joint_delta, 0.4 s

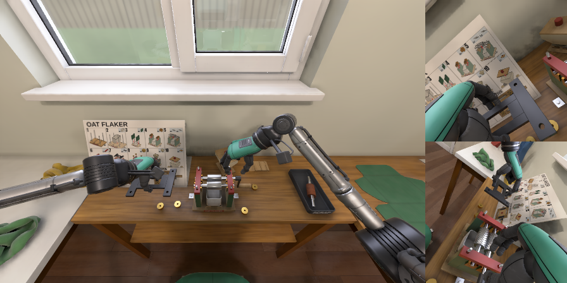R joints 34 33 -29 111 73 -89 -36, 415 -80 185, -1 1 -100, 12 99 1, 32, tips 15 23 124, 24 70 125, 6 70 125, -10 41 62, -22 40 56. L joints 60 77 -77 139 34 -68 73, 393 209 158, 3 -1 -100, -100 0 -3, 49, tips 14 -15 124, 23 -78 125, 6 -79 126, -10 -43 56, -22 -42 51. Torso joints 321. Head 0 38. Camera 110 1 585, 75 0 -66, 0 -100 0

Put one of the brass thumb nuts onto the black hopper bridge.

R395617636623502524647501t500500500i500500500m500500500r500500503l500500502 L566288528472539304543485t502477496i499511498m499511497r500500500l500500500 E500500
